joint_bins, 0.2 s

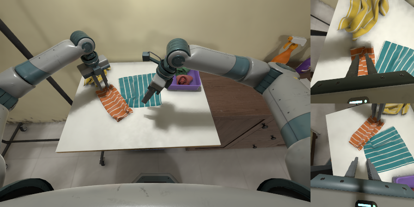R joints 68 26 -75 117 76 -78 17, 497 41 942, 0 43 -90, 94 -31 -15, 33. L joints 61 43 -64 98 70 -98 88, 618 281 877, 0 0 -100, 63 -78 0, 25. Torso joints 733. Base. Head 0 56. Camera 127 1 1445, 56 0 -83, 0 -100 0

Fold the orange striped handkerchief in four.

128 128 128 128 128 128 128 66 124 127 127 125 125 132 125 48 128 128 128 128 128 128
